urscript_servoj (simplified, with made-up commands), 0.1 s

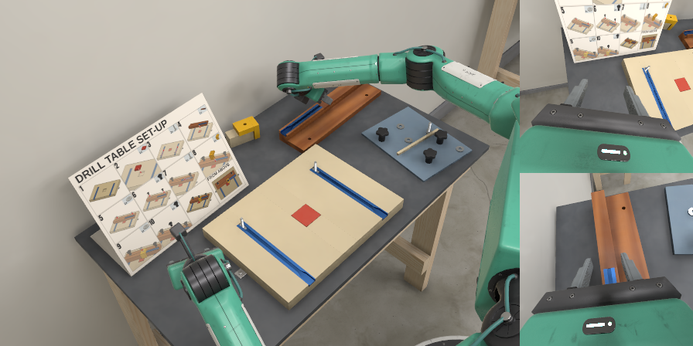R joints 74 45 -82 57 -132 106 124, 668 -584 893, -27 -61 -75, -91 40 0, 54. L joints 49 36 -34 98 -116 71 -9, 719 185 1019, 53 -52 -67, -71 -70 -2, 70. Torso joints 631. Base. Camera 251 758 2013, 31 -62 -72, -93 -37 -7
right: servoj([1.2923, 0.7786, -1.4327, 1.0000, -2.2969, 1.8429, 2.1702])
right: rq_move(129)
left: servoj([0.8611, 0.6310, -0.5862, 1.7103, -2.0270, 1.2440, -0.1506])
left: rq_move(93)
set_torso([0.631])
set_base([0.000, 0.000, 0.0000])

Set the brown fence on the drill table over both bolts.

right: servoj([1.2658, 0.7754, -1.4412, 0.9780, -2.3077, 1.8096, 2.1746])
set_base([0.000, 0.000, 0.0001])
